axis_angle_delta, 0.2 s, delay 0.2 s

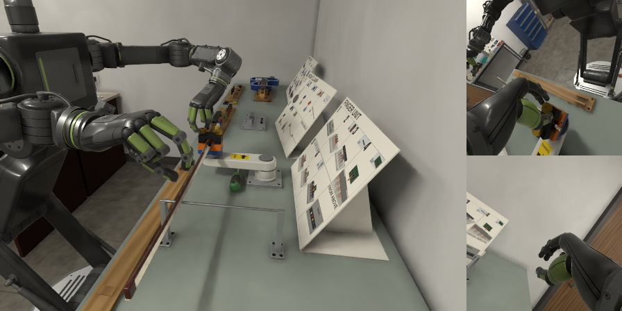R 539 -364 269, 72 -8 -69, 68 -9 72, 20, tips 15 29 124, 23 64 125, 7 65 125, -10 40 66, -22 39 59. L 462 101 170, 0 0 -100, 56 83 0, 24, tips 14 -28 124, 23 -67 125, 6 -66 125, -11 -42 56, -22 -42 51. Base. Camera 673 -737 470, -12 90 -42, 99 14 1

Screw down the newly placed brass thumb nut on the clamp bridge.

right position: 0.0 0.1 0.1; rotation: -0.95 -0.26 0.17 0.1; thumb: 0.0 0.0 0.0; index: 0.0 -0.1 0.0; middle: 0.0 0.0 0.0; ring: 0.0 0.0 0.0; little: 0.0 0.0 0.0
left position: 0.0 0.1 0.1; rotation: 0.00 0.00 1.00 48.7; gripper: 2.4; thumb: 0.1 0.1 0.0; index: 0.0 0.2 -0.1; middle: 0.0 0.0 0.0; ring: 0.0 0.2 0.2; little: 0.0 0.1 0.1
base: 0.0 0.0 0.0
